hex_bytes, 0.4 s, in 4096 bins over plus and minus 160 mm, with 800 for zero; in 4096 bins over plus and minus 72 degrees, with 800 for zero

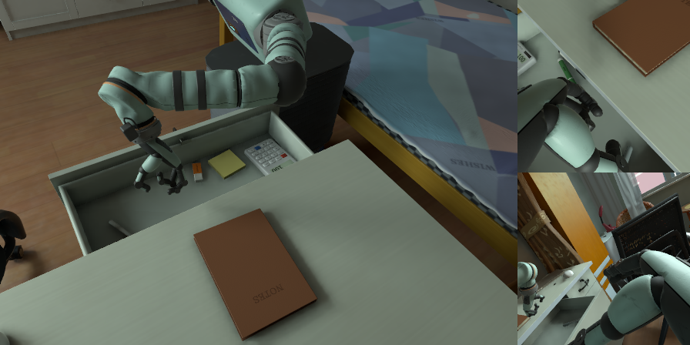R -299 426 978, 53 25 -81, -83 -6 -56, 81, tips 13 -10 103, 18 89 104, 3 90 105. L -153 581 436, -24 79 -57, -85 -45 -26, 21, tips 13 -16 90, 14 -62 91, 5 -37 62. Camera 1377, 6 75 66, 100 -8 0

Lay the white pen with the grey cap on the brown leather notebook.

8008008008008008000008008008008008008008008008004FF88CAEB82A7DF887B5B7F984C80F7EE7AD8188007FD81A
